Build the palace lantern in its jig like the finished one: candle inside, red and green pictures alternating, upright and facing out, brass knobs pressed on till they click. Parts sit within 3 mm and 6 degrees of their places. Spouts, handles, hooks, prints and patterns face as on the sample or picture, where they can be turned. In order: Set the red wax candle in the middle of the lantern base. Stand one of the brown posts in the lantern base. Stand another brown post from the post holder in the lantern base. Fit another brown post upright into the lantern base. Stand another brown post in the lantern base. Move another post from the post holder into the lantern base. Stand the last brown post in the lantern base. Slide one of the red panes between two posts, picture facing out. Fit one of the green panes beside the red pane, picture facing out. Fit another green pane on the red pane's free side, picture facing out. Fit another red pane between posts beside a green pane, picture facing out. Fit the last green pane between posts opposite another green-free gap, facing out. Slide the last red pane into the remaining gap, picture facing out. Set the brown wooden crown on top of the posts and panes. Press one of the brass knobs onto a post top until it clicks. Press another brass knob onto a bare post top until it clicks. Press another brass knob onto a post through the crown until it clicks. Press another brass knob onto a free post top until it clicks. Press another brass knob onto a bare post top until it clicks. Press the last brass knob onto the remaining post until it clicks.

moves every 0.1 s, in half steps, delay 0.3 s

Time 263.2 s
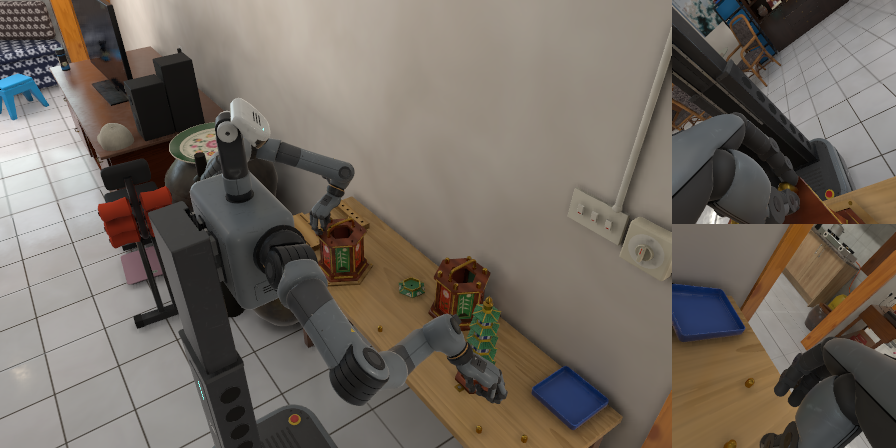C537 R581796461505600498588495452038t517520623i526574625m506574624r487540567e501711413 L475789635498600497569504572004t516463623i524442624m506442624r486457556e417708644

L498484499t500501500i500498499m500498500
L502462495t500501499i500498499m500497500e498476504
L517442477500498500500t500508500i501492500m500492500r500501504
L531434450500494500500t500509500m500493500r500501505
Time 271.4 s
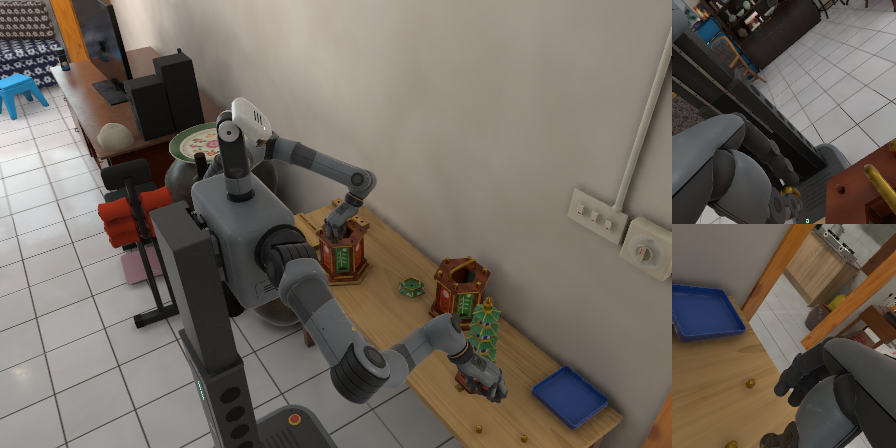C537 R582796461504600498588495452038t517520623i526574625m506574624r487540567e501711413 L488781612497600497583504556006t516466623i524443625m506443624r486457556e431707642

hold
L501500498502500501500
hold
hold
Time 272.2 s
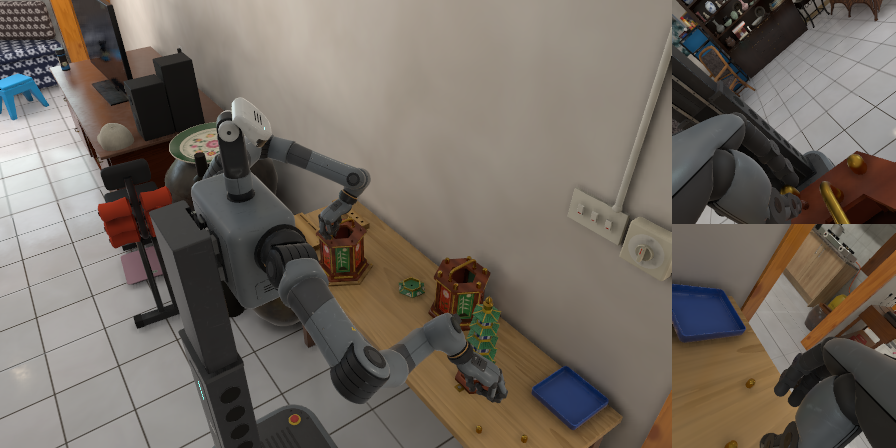C537 R582796461504600498588495452038t517520623i526574625m506574624r487540567e501711413 L484783619497600498585504552006t516466623i524443625m506443624r486457556e427707643

L500518500
L500512500
hold
hold
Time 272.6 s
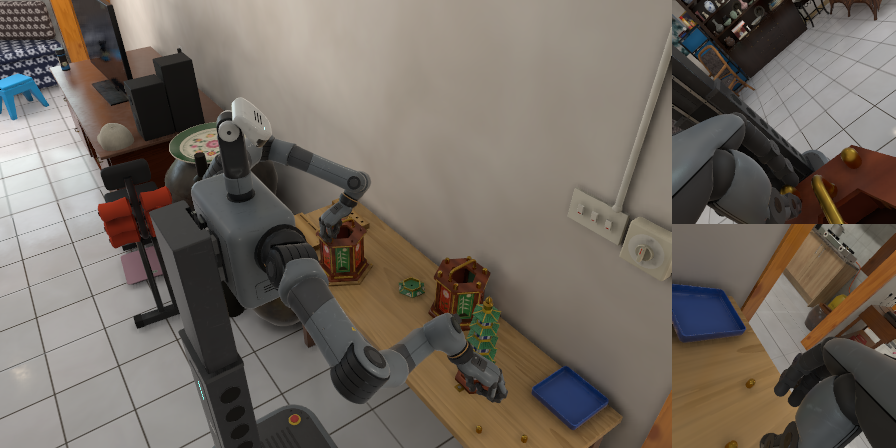C537 R582796461504600498588495452038t517520623i526574625m506574624r487540567e501711413 L484787619497600498585504552006t516466623i524444625m506443624r486457556e428709642

L500506500t504476491i499515494m500510496
L500510500t506464482i498521490m500516492r500500501
L500516500t507461479i498523488m500517490
L499522502t507461479
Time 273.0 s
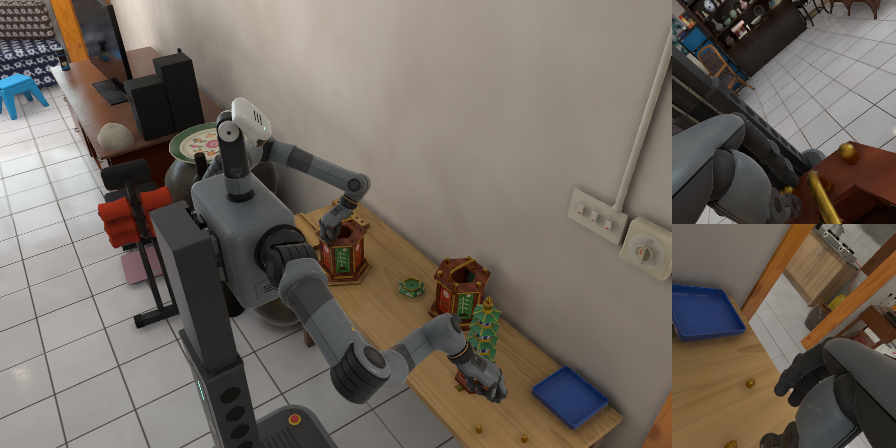C537 R582796461504600498588495452038t517520623i526574625m506574624r487540567e501711413 L484789619497600498585504552006t516466623i524444625m506443624r486457556e429709642

L497526501m500517490
L497526501t506461479i498522489m500518490r500500499
L497528501
hold
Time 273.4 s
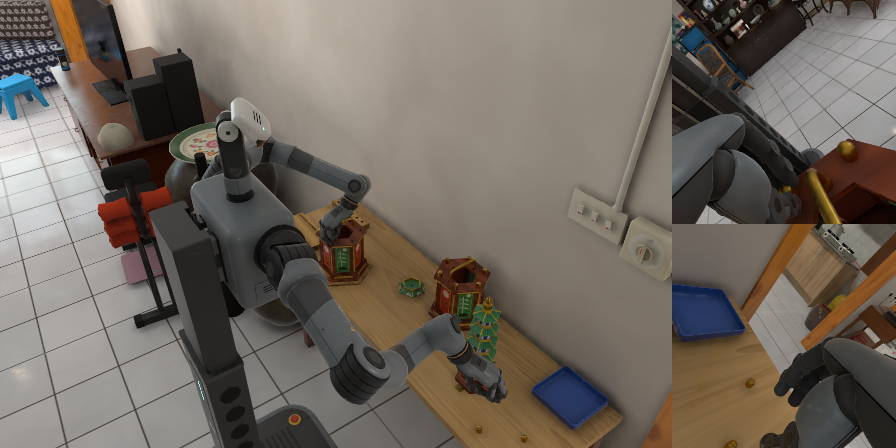C537 R581796461504600498588495452038t517520623i526574625m506574624r487540567e501711413 L484789619497600498585503552005t516465623i524445625m506444624r486457557e429710642

hold
R502482505t500504500i500495500m500496500 L497514501t503479492i499511496m500509496
R503460503 L497502501t501500500i500501500m500501500e502494501
R499434497497502501500t500504500m500496500 L497502501t500501500i500499500m500499500
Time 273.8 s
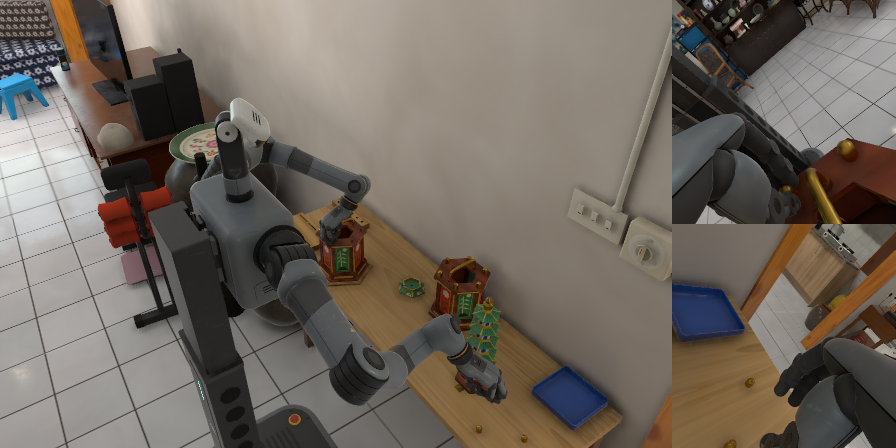C537 R581796461505600498588495452038t517520623i526574625m506574624r487540567e501711413 L484790619498600498585503552005t516465623i524445625m506444623r486457556e429710642

R494430493t500501500i500499500m500500501 L499500502t500501500i500499500m500499500
R494488493t500506499i500497499m500498499r500500499 L498488499t500501500i500498500m500498500
R497560492t500499500i500501500m500500501r500501500 L498472499t500501500i500498500m500497500
R501592494t500504499i500497499m500497499r500500499 L501450503t501507500i501490500m500491500r500501504
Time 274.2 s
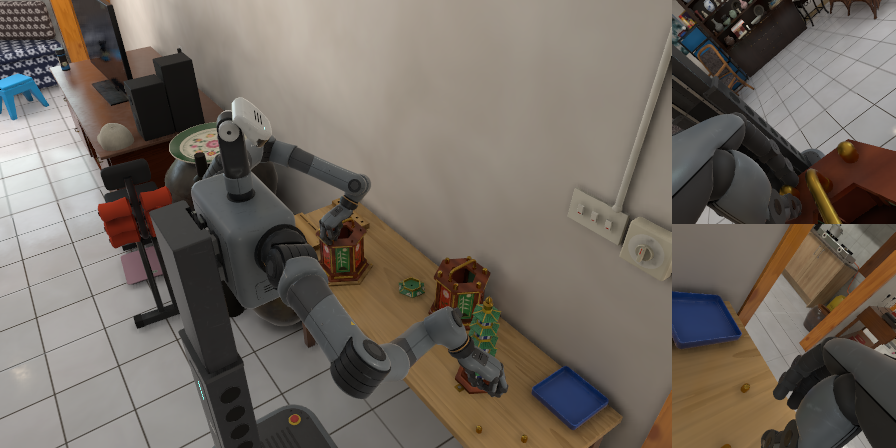C537 R582790461504600498587495452031t517523623i526570625m506571624r487540567e501703412 L484789619497600498585504552008t516467623i524443625m506443624r486457556e429709642

R502594496t500499501i500500501m500499501r500500501 L500438509499494502500i501490500r500503506
R500588500t500503500i500499500m500498499r500499500e495568515 L492448538500472500500t501505500m500494501r500502507
R497584501t500499501i500501501m500500501e496562518 L481468572502450501500r500501506
R497576501e495558520 L473488593502436501500m500499500r500500504
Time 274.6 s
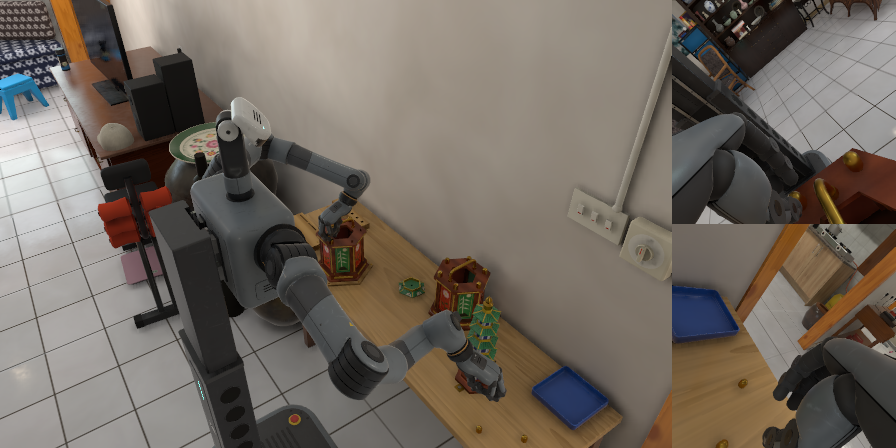C537 R581795459504600497587495451027t517525623i525568624m506569625r487541566e501709412 L484783619497600498585504552015t516470623i525439625m506438624r486458557e428706643

R497572501i500501500m500501500e494552519 L474502598503432499500m500499500r500500503
R500558500 L474508596503432499500
R501540498 L476506597502430501500
R499520497 L474506596502430501500e471486500
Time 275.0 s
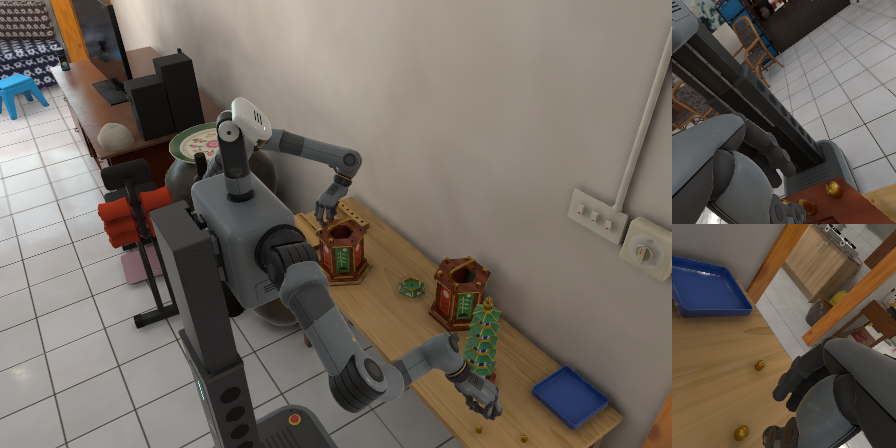C537 R581813459504600497587495451026t517526624i525568625m506568625r487540566e500723416 L481775632498600498564503576027t517475623i525432625m506432625r487460565e418700645

L473508595503432499500
L474508598504432500500
L474508598503432499500
L474506596503432499500
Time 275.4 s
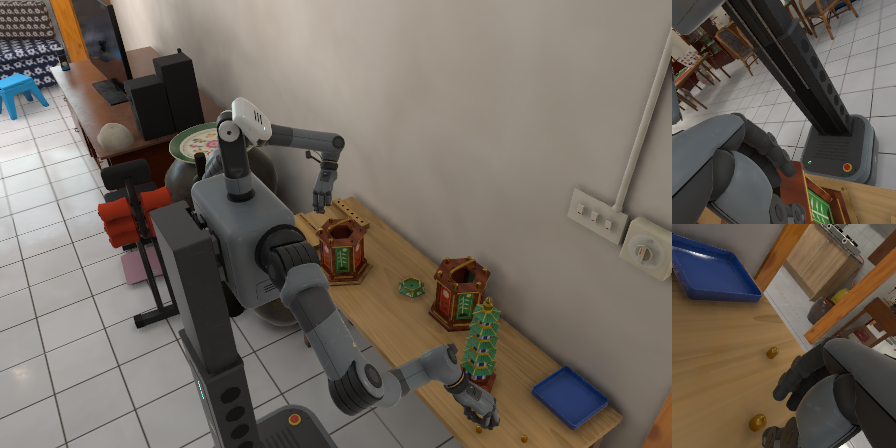C537 R581822459504600497587495452027t517525624i525569624m506569624r487540566e499730419 L476777651498600498524503597027t517475623i525432625m506432625r487460567e410698645

L474506596503430499500
L475506594503432499500
R500500500 L476506592503434499500
L480506574503448499500e504504500
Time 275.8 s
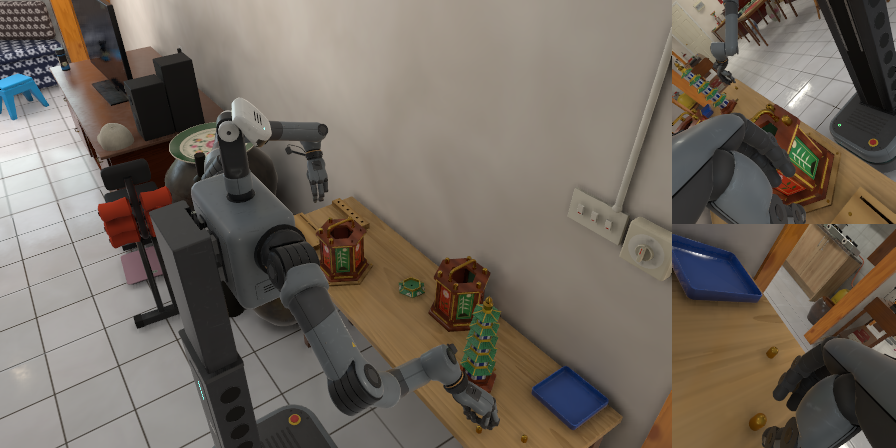C537 R580822459504600497587495452027t517525624i525569624m506569624r487540566e499730419 L470778674500600499466501594027t517475623i525432625m506432625r487460567e406698645

L486504551503464499500
L496502524503482499500
hold
L501500498500500500500
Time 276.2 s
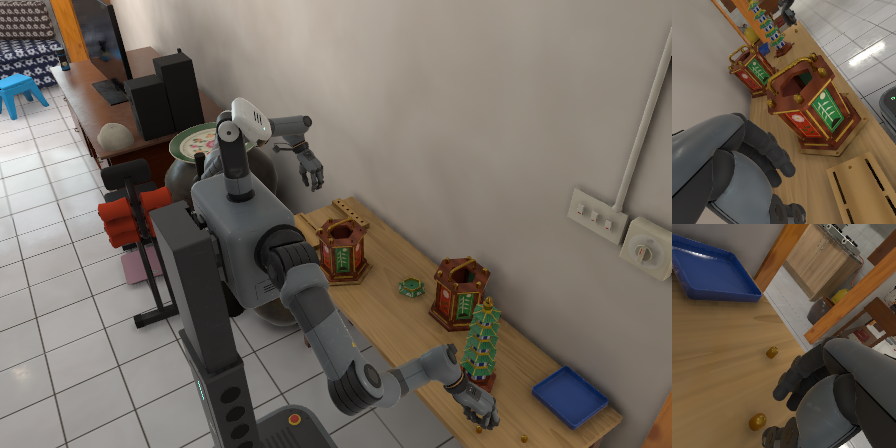C537 R580822459504600497587495452027t517525624i525569624m506569624r487540566e499729419 L465780694501600499427501568027t517475623i525432625m506432625r487460567e406700644

L500500500
hold
hold
R504510500
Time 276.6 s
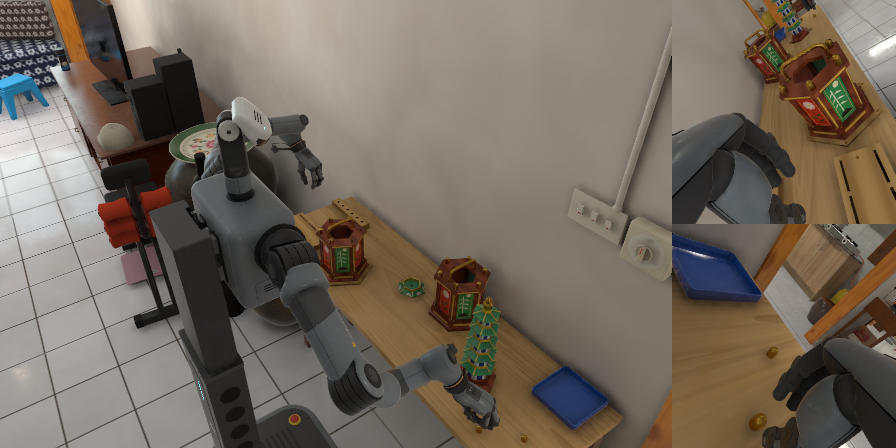C537 R581823459504600497587495452027t517525624i525569624m506569624r487540566e499729419 L464780697501600500421501562027t517475623i525432625m506432625r487460567e406700644

R508522501
R510532502
R509536500
R504532500
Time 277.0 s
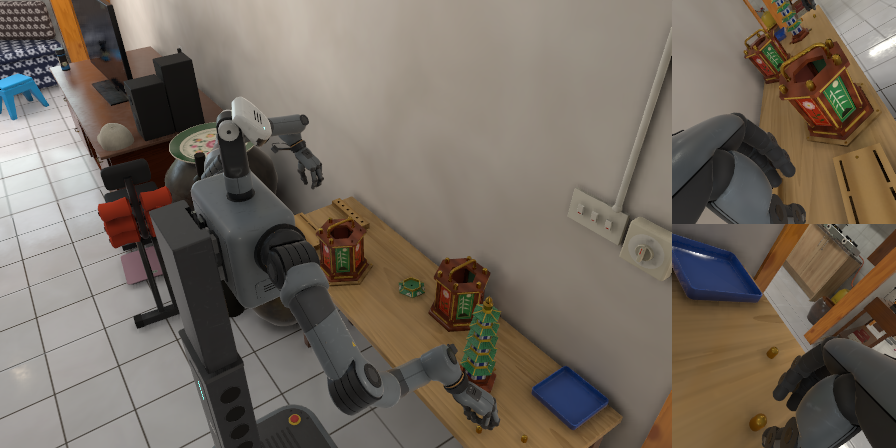C537 R581823459504600497587495451027t517525624i525569624m506569624r487540566e499730419 L464780697501600500422501562027t517475623i525432625m506432625r487460567e406700644

R500522500
R500510500
hold
hold
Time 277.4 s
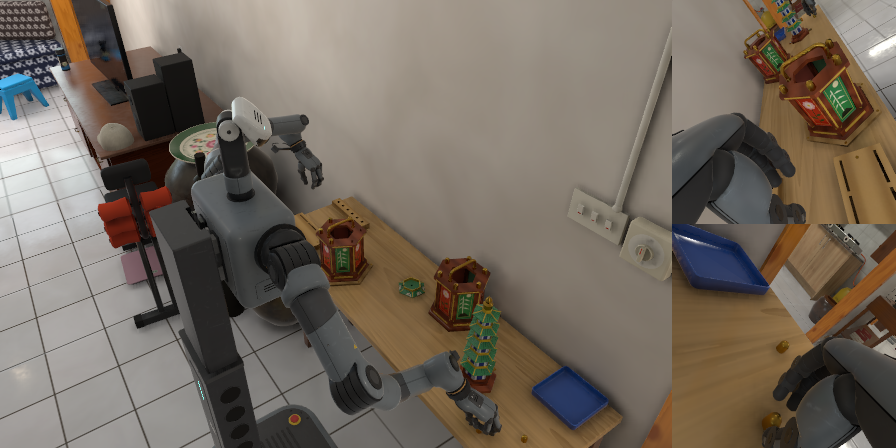C537 R583830459504600497587495452027t517525624i525569624m506569624r487540566e499735423 L464780697501600500422501562027t517475623i525432625m506432625r487460567e406700644

Rt500503500i500498500m500498500
Rt500505500i500496500m500495500
Rt500505500i500496500
Rt500505500i500495500m500495500
Rt500504500i500495500m500495500
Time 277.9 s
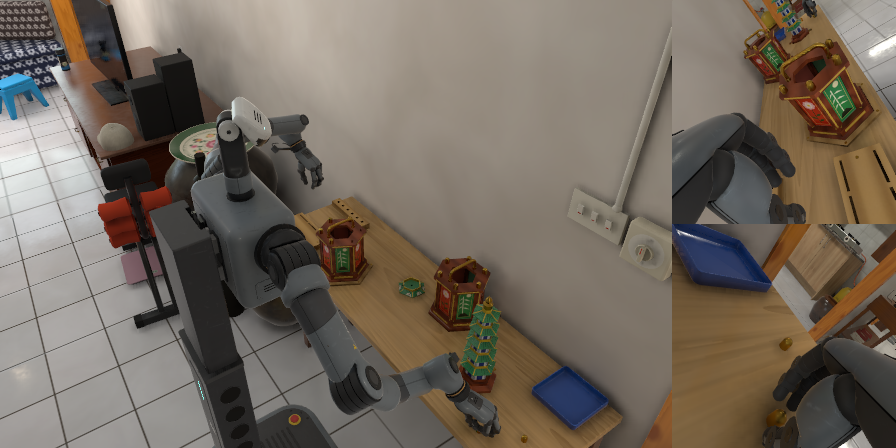C537 R583832460504600497587495452024t517527624i525568625m506568624r487540566e499736423 L464780697501600500422501562027t517475623i525432625m506432625r487460567e406700644

Rt500504500i500495500m500495500
Rt500504500i500495500m500495500
Rt500505500i500495500m500495500
Rt499500500i500497500m500501500
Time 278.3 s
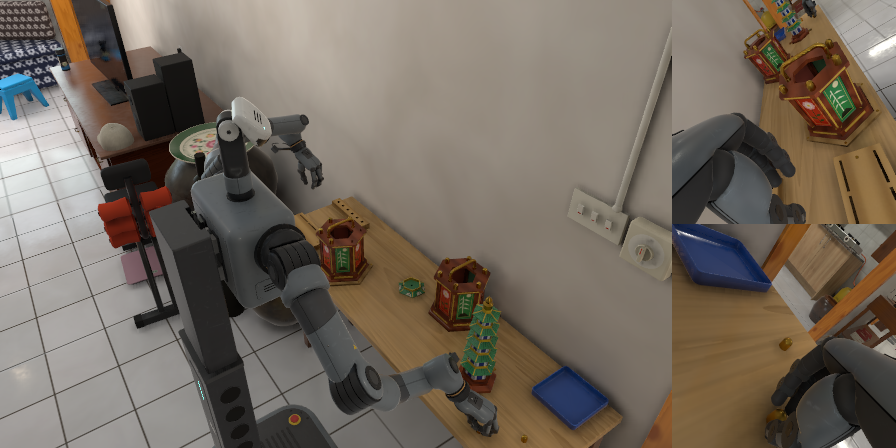C537 R583832460504600497587495452012t517533624i525562625m506561624r487540566e499736423 L464780697501600500422501562027t517475623i525432625m506432625r487460567e406700644

Rt500508497i500497498m500497498
Rt501515494i500494497m500494496r500500497
Rt502515495m500493497
Rt502512496r500500497
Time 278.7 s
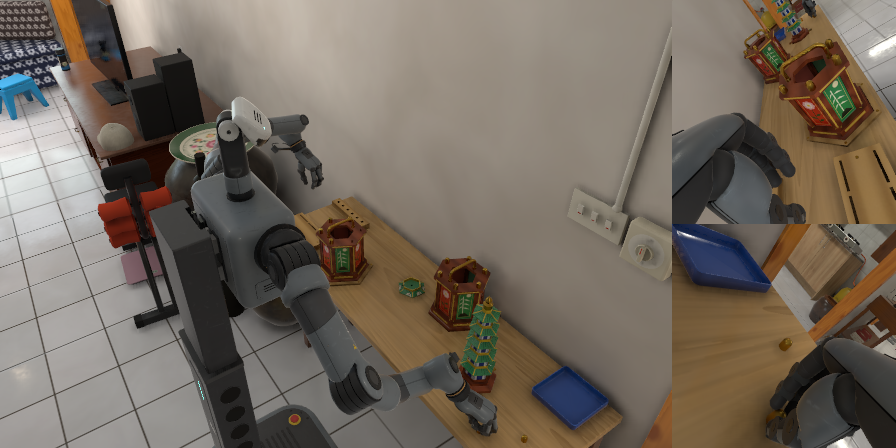C537 R583832460504600497587495452009t517533624i524558625m506559625r487540566e499736423 L464780697501600500422501562027t517475623i525432625m506432625r487460567e406700644

Rr500500497
Rr500500497
Rr500500497
hold
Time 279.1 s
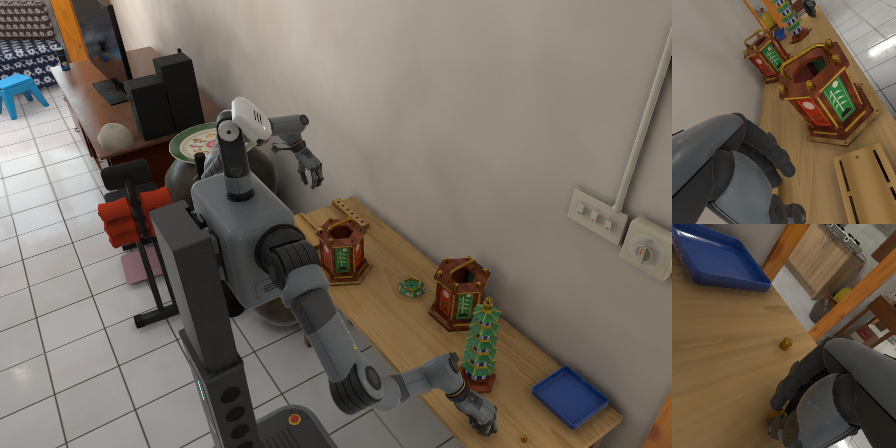C537 R583832460504600497587495452005t517536623i524558624m506558624r487540563e499736423 L464780697501600500422501562027t517475623i525432625m506432625r487460567e406700644

R500498500r500501497
R500482500
R500460500
R497430503r500501499e506452472
R495408506e508436467
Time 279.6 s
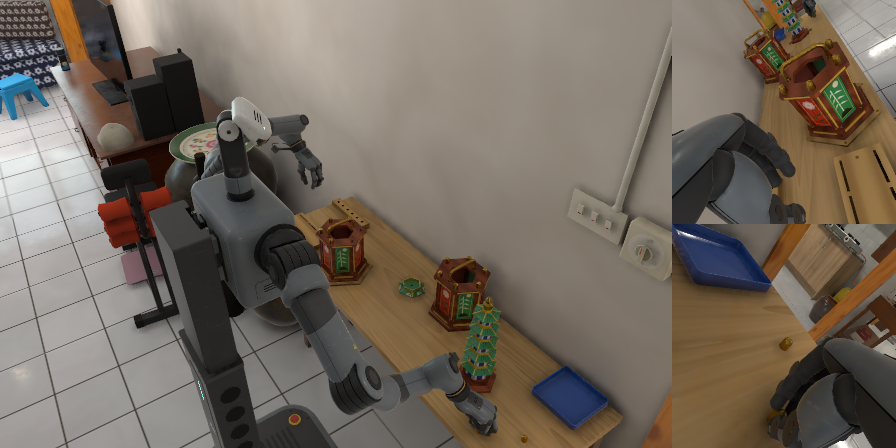C537 R583832460504600497587495452005t517536623i524558624m506558624r487540560e499736423 L464780697501600500422501562027t517475623i525432625m506432625r487460567e406700644

R493400515500498500500t502513496m500493497r500501499e508432468
R488400523500496500500t502515495i499493498m500492497r500501499e508430473
R483400534499492502500t502517494i499492497m500491496e507434479
R478404545501490503500r500501500e508440486
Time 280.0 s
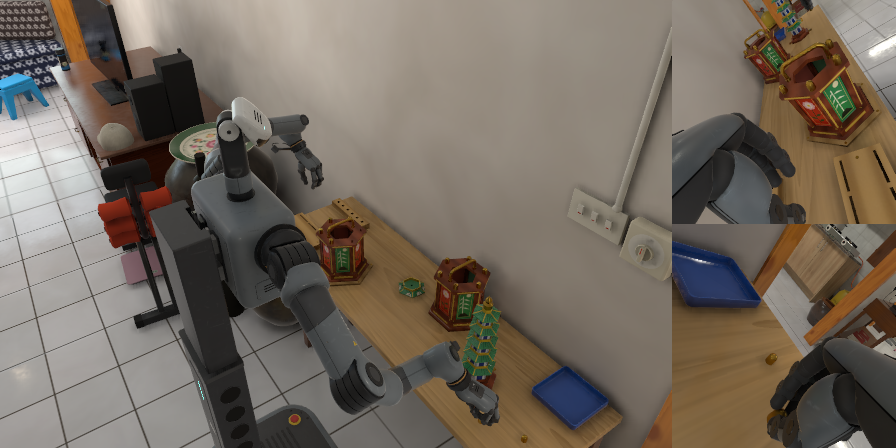C537 R582818460504600497587495451005t517536623i524558624m506558624r487541557e500727418 L464780697501600500422501562027t517475623i525432625m506432625r487460567e406700644

R468412560501488503500t502518494i499491497m500490496e511452494
R463424573499486502500e516468503
R457440586500484500500e517494510
R450456596500482500500e519524517
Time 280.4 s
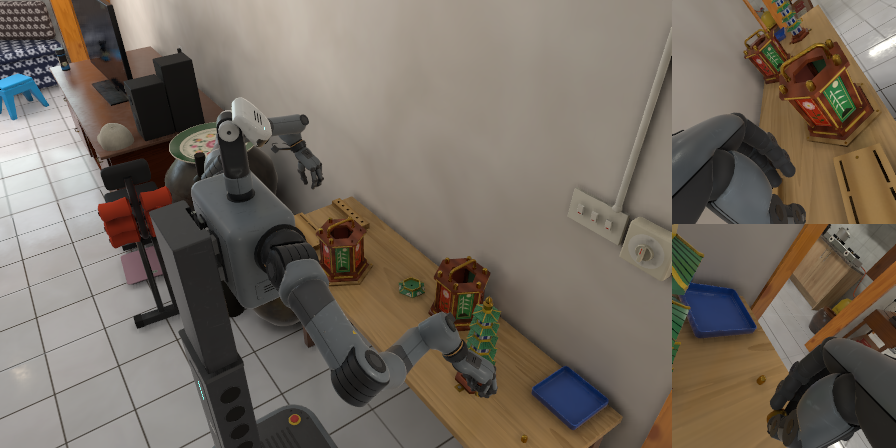C537 R579799465504600498589495455005t517537623i524558624m506558624r486542556e502713413 L464780697501600500422501562027t517475623i525432625m506432625r487460567e406701644

R447472603500482500500e522546523
R446484605500480500500
R444494609502480501500
R444498611502480501500
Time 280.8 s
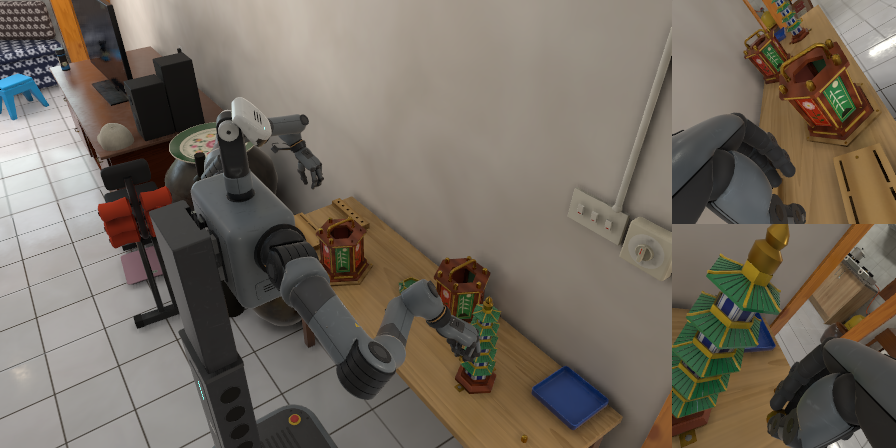C537 R569783485504600498594495467004t517537623i524557624m506558625r486543557e505711415 L464780697501600500422501562027t517475623i525432625m506432625r487460567e406701644

R443500612502478501500e531570567
R444500611502478501500e532562576
R445500611501480503500e528560583
R444500611499480502500e525556590
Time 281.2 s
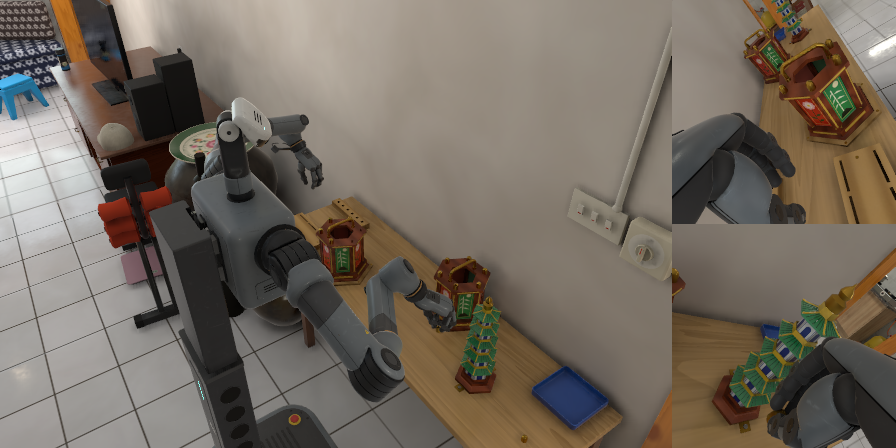C537 R557781509504600499598495481004t517537623i524557624m506558625r486543557e510727425 L464780697501600500422501562027t517475623i525432625m506432625r487460567e406701644

R444500611500478500500e524548594
R444500611502478501500e518540596
R443500612502480501500e514534601
R443500612502480501500e509526603
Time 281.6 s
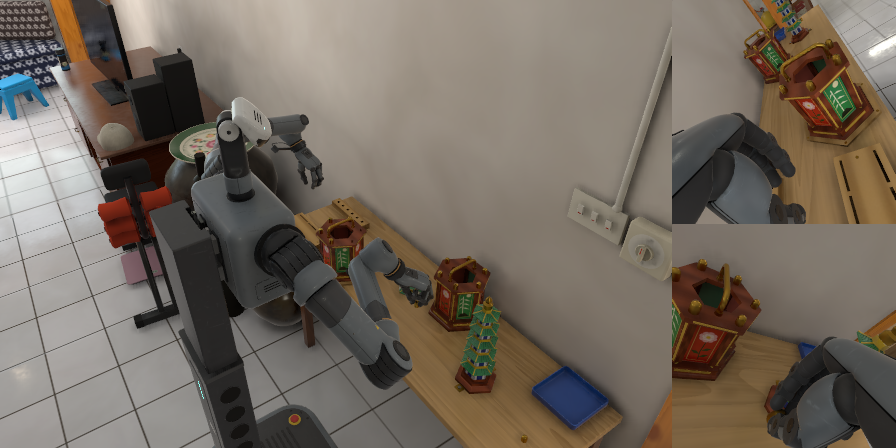C537 R545781533504600499600496497004t517537623i524557624m506558625r486543557e517740443 L464780697501600500422501562027t517475623i525432625m506432625r487460567e406700644

R444500611502478501500e505518601
R444500611502478501500t503517493m500490494e501512601
R444500611502478501500e496506601
R444500611502478501500e491500599
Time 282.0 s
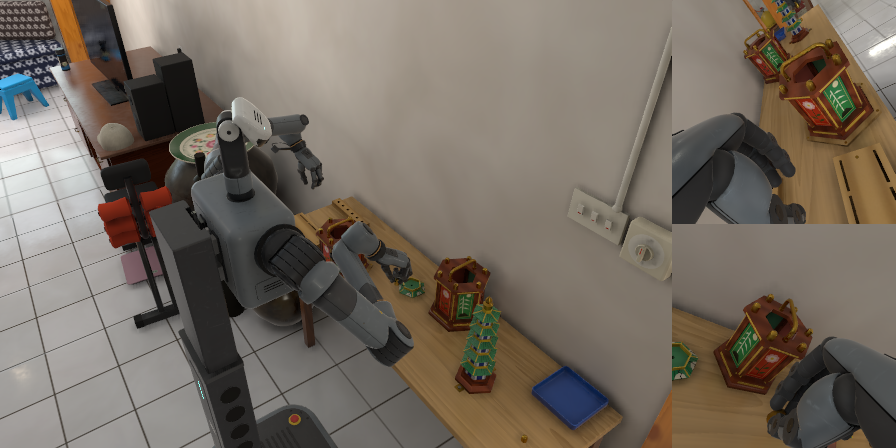C537 R534781555504600500599496511004t517537623i524557624m506558625r486543557e520747465 L464780697501600500422501562027t517475623i525432625m506432625r487460567e406700644

R444500609502480501500e485494596
R446502605502480501500e480490592
R449502600502480501500e477486584
R450502596502482501500e475482581
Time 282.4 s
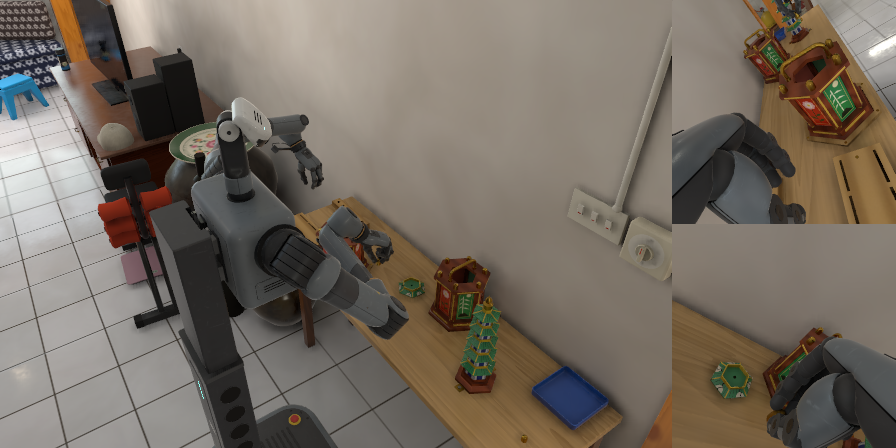C537 R520781582504600501596496529004t517537623i524557624m506558624r486543557e520749488 L464780697501600500422501562027t517475623i525432625m506432625r487460567e406701644

R454504593503482499500
R458508584503484499500
R470512561502488501500
R483512538502492501500
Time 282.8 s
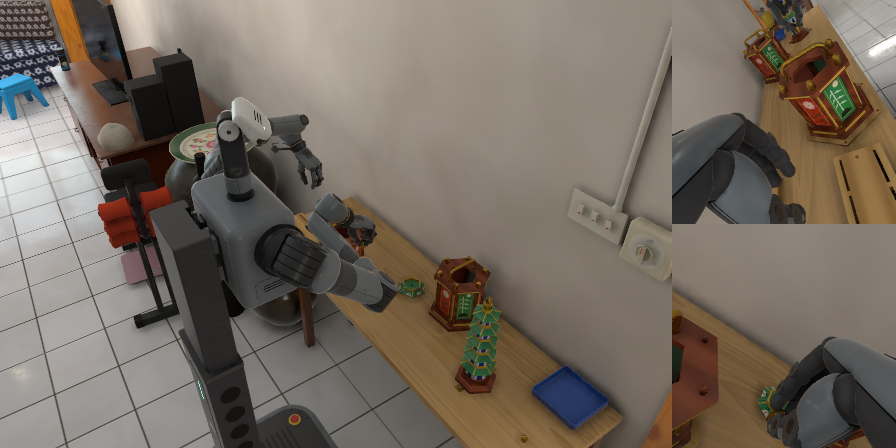C537 R508781605504600501590496543004t518537623i524557624m506558624r486543557e515746507 L464780697501600500422501562027t517475623i525432625m506432625r487460567e406700644

R493508516
R499502502t501514495i499493498m500491496
Rt501511496i500495498m500492496
hold
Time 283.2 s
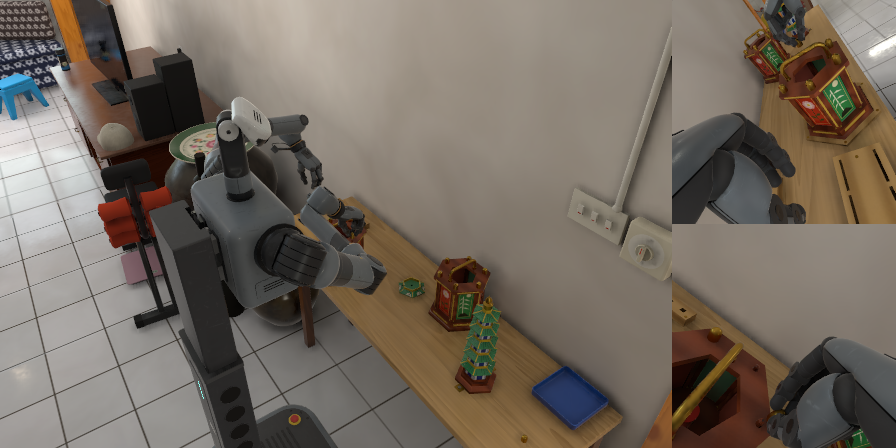C537 R502783618505600501586495551004t518537623i524557624m506558624r486543557e509743519 L464780697501600500422501562027t517475623i525432625m506432625r487460567e406700644

hold
Rt501512496m500493497
R500500500
hold
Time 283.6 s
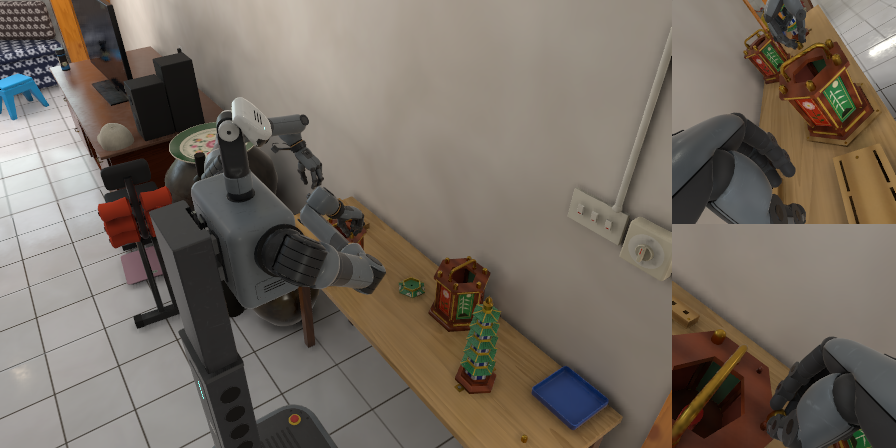C537 R501784619504600502586495551005t517536623i524557624m506558624r486543557e508743519 L464780697501600500422501562027t517475623i525432625m506432625r487460567e406700644

R500500500
R503506499
R503514499
R503522499
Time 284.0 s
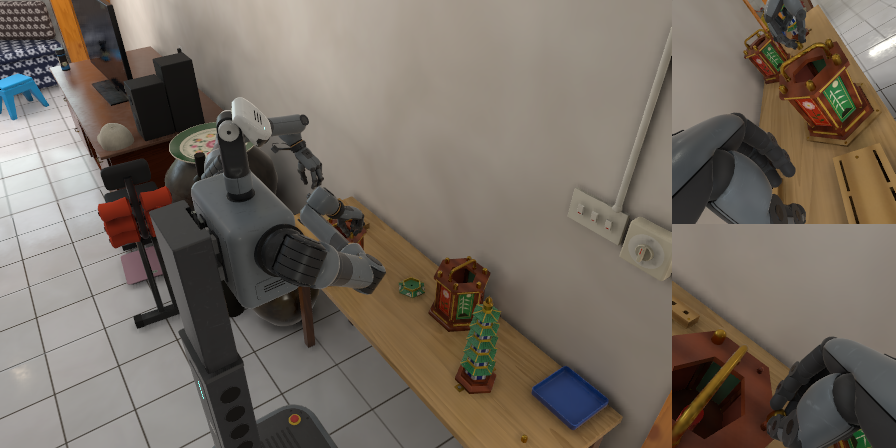C537 R501784619504600502586495551005t517536623i524557624m506558624r486543557e508743519 L464780697501600500422501562027t517475623i525432625m506432625r487460567e406700644

R503522499
R501516498
R500512500
hold
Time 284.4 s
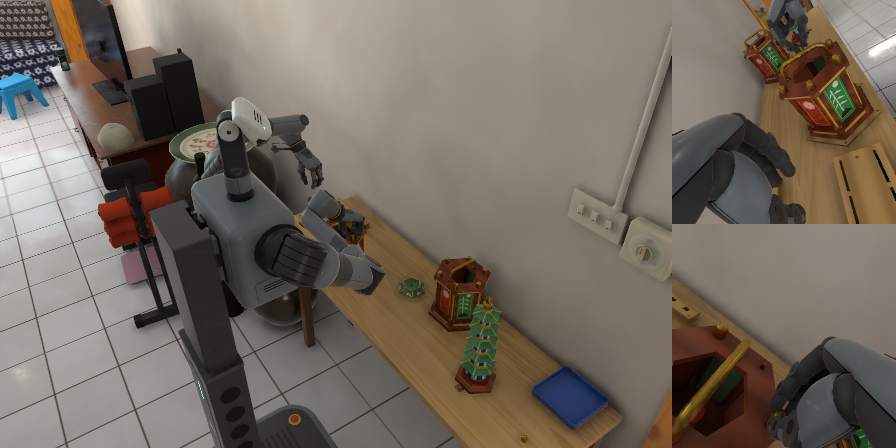C537 R502787619504600502586495551005t517536623i524557624m506558624r486543557e508743518 L464780697501600500422501562027t517475623i525432625m506432625r487460567e406700644

R501504498t501513496i500494498m500492496
Rt502515495m500491496
Rt502517494i499492497m500490495
Rt503522491i499490496m500488494
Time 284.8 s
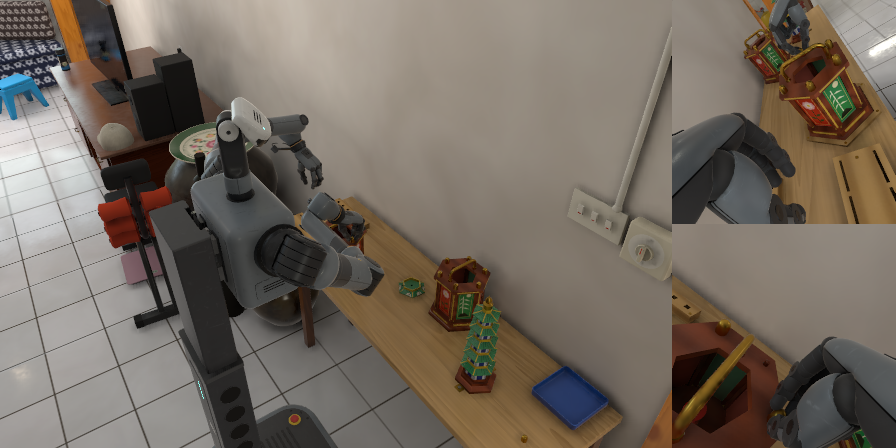C537 R502789619504600503586495551005t517536623i524557624m506558624r486543557e507744518 L464780697501600500422501562027t517475623i525432625m506432625r487460567e406700644

R501508498t505534483i499484493m500482490
R501514498t505537480i499482492m500480489
R499520497m500480488e503500499
R499528497m500479488
R502532496
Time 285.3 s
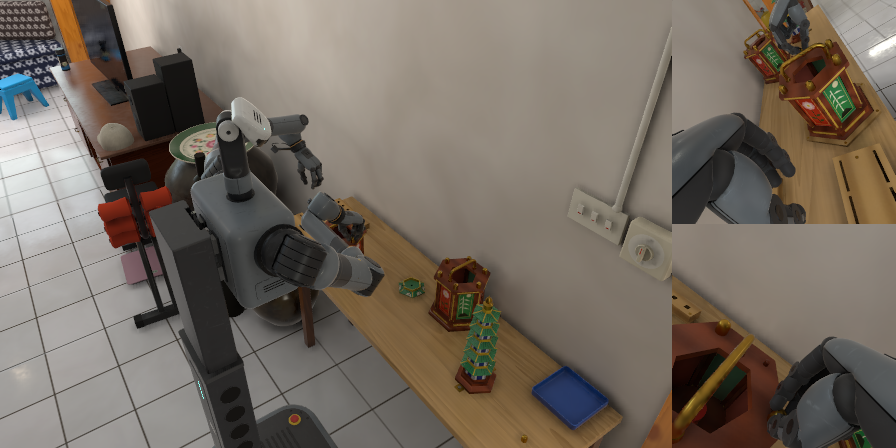C537 R502789619505600503586495551003t517537623i524556624m506558624r486543557e507744518 L464780697501600500422501562027t517475623i525432625m506432625r487460567e406700644

R502536496497500503500t506536480i499482492m500481490
hold
hold
R503518497t502519492i499490496m500489495
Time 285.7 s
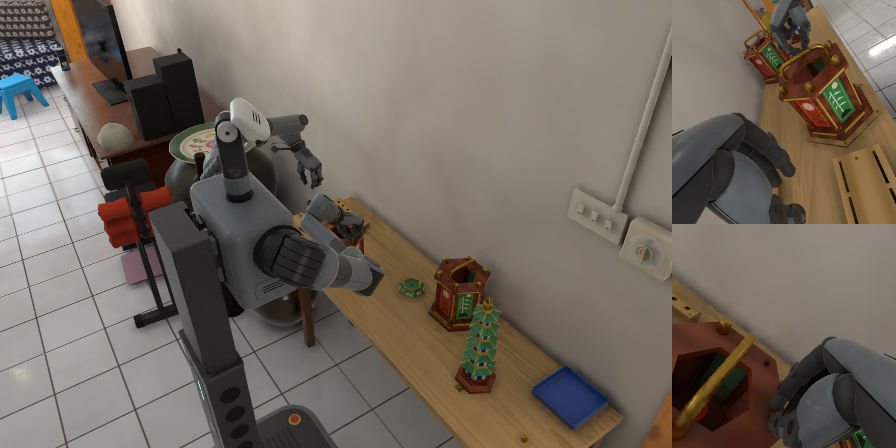C537 R501789619506600504586493551003t517538622i524557624m506559624r486543557e508744518 L464779696501600500422501562027t517475623i525432625m506432625r487460567e406701644

R503504497t500499500i500499500m500499500
R504502500i500501500m500501500
R503498499t500499500i500501500m500502500
R502482496t500500499i500502500m500503500
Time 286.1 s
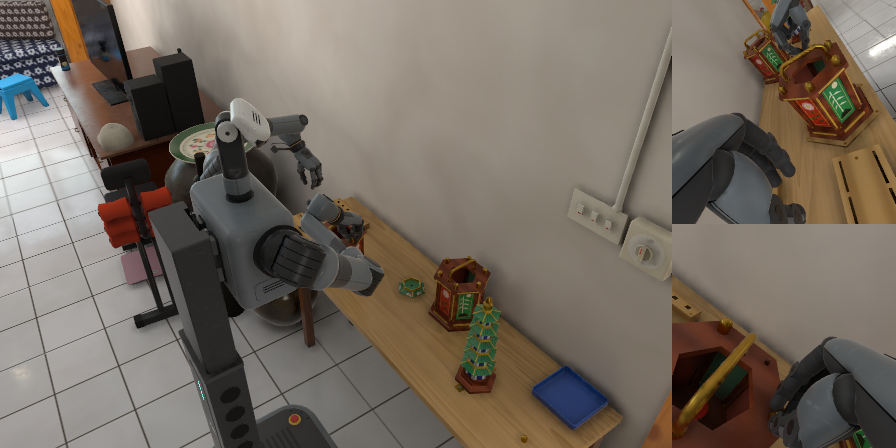C537 R501789619505600503586494551003t517538622i524557624m506559625r486543557e508744518 L464780696501600500422501562027t517475623i525432625m506432625r487460567e406701644

R502462496t500499500i500503500m500503500
R503432499t500491500i501509500m500508500r500499504
R505408498t500490501r500499505e519474511
R511396494r500499505e524470511
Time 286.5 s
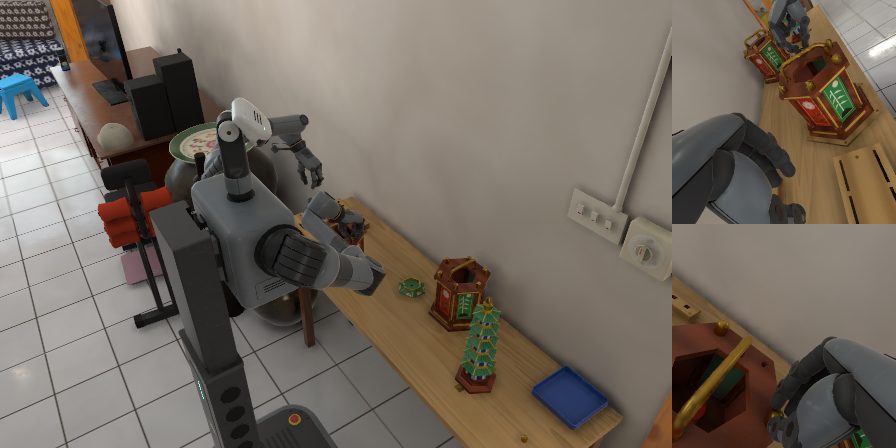C537 R502787619504600502586495551008t517536622i525559624m506561624r486543557e508744518 L464780697501600500422501562027t517475623i525432625m506432625r487460567e406701644

R520396489r500499505e525468507
R538406478r500499505e538466493
R560422464t500499500i500501500r500499504e546472475
R586456451e549490450
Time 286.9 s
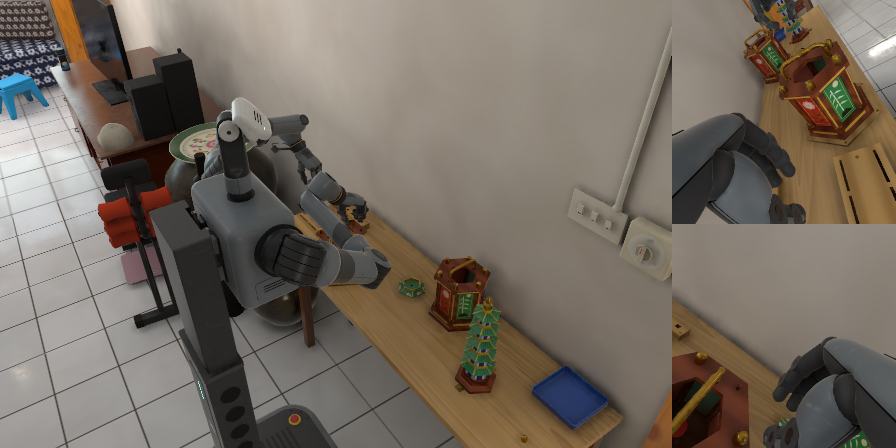C537 R503767618504600502586496551025t517526623i525567624m506568625r487542562e512739520 L464780697501600500422501562027t517475623i525432625m506432625r487460567e406701644

R603484441e546502431
R609500437e542504420
R609500437501500498500e538500421
R609502437e533498423
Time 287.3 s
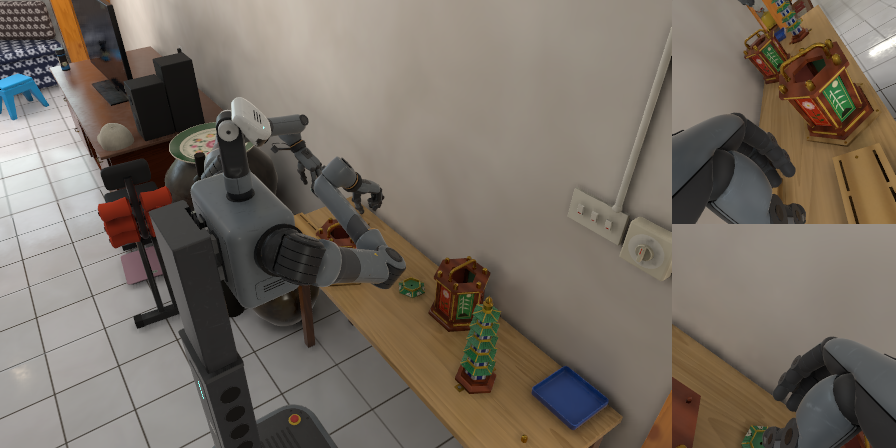C537 R515753611504600502586496551026t517526623i525568624m506569625r487540566e521734514 L464780697501600500422501562027t517475623i525432625m506432625r487460567e406701644

R608502437e527496425
R605500433498500499500e523492425
R602500425e517492422
R594500417e513492418
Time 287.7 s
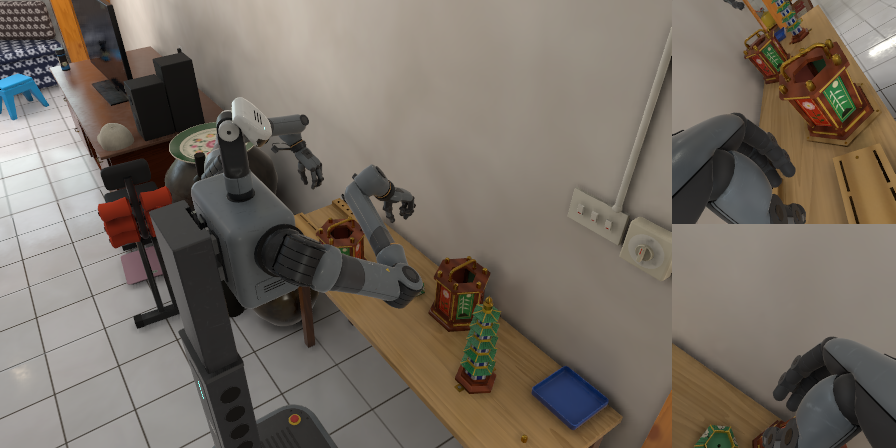C537 R542753596504600503586495552027t517525623i525568624m506569625r487540567e529734497 L464780697501600500422501562027t517475623i525432625m506432625r487460567e406701644

R587500410e505492415
R578500404e499490410
R572500399e495486408
R569500395
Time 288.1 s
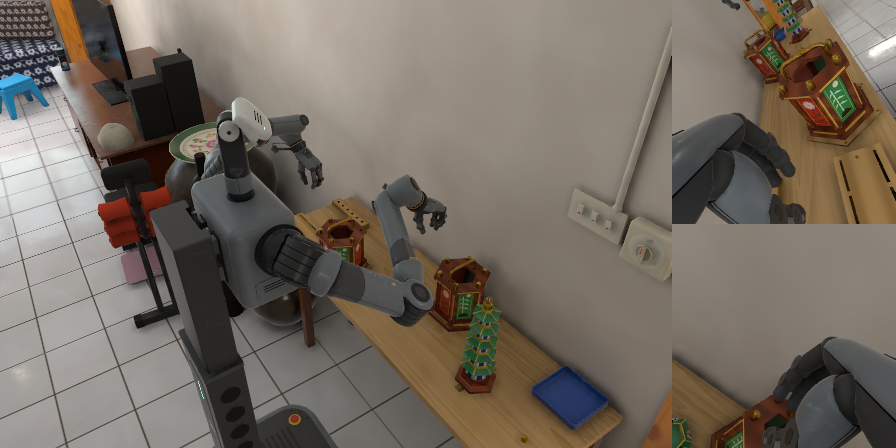C537 R563753580504600502586496552027t517525623i525569624m506569625r487540567e533733480 L464780697501600500422501562027t517475623i525432625m506432625r487460567e406701644

R567500394
R565500393
R567502394498500499500
R567500394
